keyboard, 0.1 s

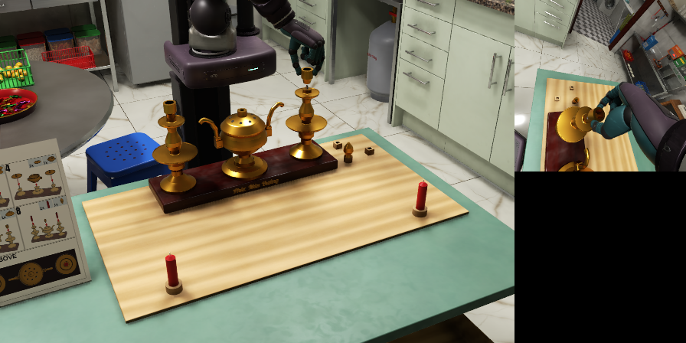R 111 536 1418, 0 100 0, 99 0 -16, 13, tips 15 27 124, 16 65 125, 6 45 62, -10 42 56, -22 42 51. Base. Camera 809, -1 50 86, 100 3 0

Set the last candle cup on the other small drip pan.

> f2 x13
